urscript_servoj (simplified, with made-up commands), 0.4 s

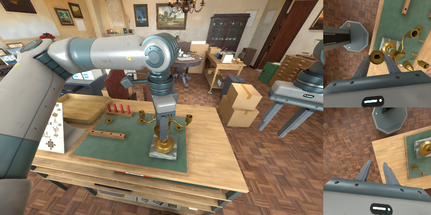R joints 140 69 -115 126 116 -98 84, 417 -378 1148, 0 0 -100, 49 87 0, 46. L joints 109 19 -79 122 -68 95 -148, 410 15 1138, 3 0 -100, 96 27 3, 53. Torso joints 704. Base. Camera 142 1 1444, 80 3 -60, 4 -100 0
right: servoj([2.4380, 1.2067, -2.0146, 2.1973, 2.0223, -1.7092, 1.4618])
right: rq_move(163)
left: servoj([1.8994, 0.3274, -1.3796, 2.1346, -1.1828, 1.6537, -2.5852])
left: rq_move(150)
set_torso([0.704])
set_base([0.000, 0.000, 0.0000])

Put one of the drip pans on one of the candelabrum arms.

left: servoj([1.8834, 0.3245, -1.3903, 2.1440, -1.2037, 1.6454, -2.5779])
left: rq_move(160)
set_base([0.000, 0.000, 0.0002])
